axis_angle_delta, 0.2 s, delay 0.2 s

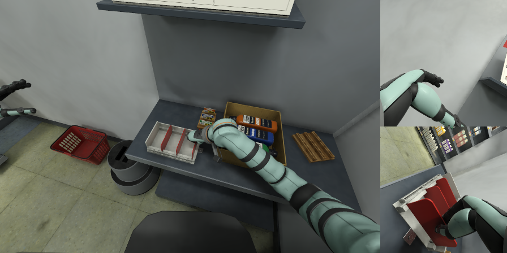R 442 -15 890, 32 -7 -94, 29 96 3, 0, tips 11 33 104, 14 43 105, 4 45 104. L 387 423 1176, 60 -80 -2, -79 -58 -22, 81, tips 13 10 103, 18 -89 104, 3 -89 105. Base. Head 1 48. Camera 107 3 1421, 62 1 -79, 2 -100 0

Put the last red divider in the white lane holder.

right position: -0.1 0.0 -1.4; thumb: 0.4 1.6 -0.6; index: 0.2 -1.3 -0.6; middle: 0.0 -0.2 -0.1
left position: 0.0 0.0 0.0
base: 0.0 0.0 0.0
